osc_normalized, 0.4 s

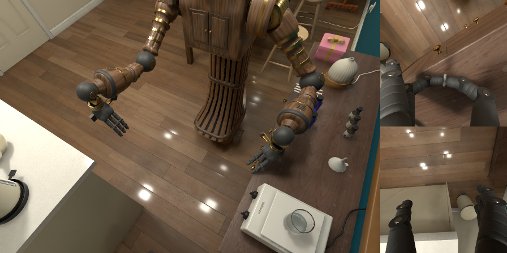R 698 -237 945, 0 0 -100, 0 100 0, 126, tips 0 -75 145, 23 74 147, 0 74 147, -23 74 147. L 450 471 798, 3 -2 -100, -81 59 -3, 3, tips 0 13 127, 23 -92 138, 0 -7 129, -23 -95 135. Camera 919 423 1750, -41 -34 -85, -52 85 -9

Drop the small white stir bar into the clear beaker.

[0.000, 0.000, 0.000, 0.000, 0.000, 0.000, -1.00, 0.000, 0.000, 0.000, 0.000, 0.000, 0.000, 0.000, 0.000, 0.000, 0.000, 0.000, 0.000, 0.000, 0.001, 0.073, 0.000, 0.000, 0.000, 1.00, 0.000, -0.006, 0.004, 0.000, 0.014, 0.007, 0.000, 0.000, 0.000, 0.000, 0.040, 0.022]
